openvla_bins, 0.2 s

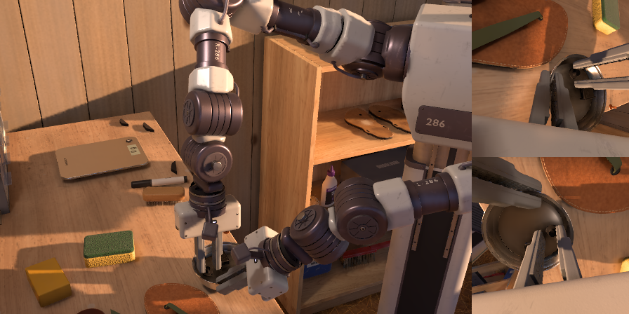R -50 210 948, 0 93 37, -94 13 -32, 19. L -32 234 908, -72 50 49, -5 -74 67, 6. Camera 1543, 0 -88 -48

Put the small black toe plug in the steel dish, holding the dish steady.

129 105 133 132 117 122 48 128 128 128 128 128 128 1
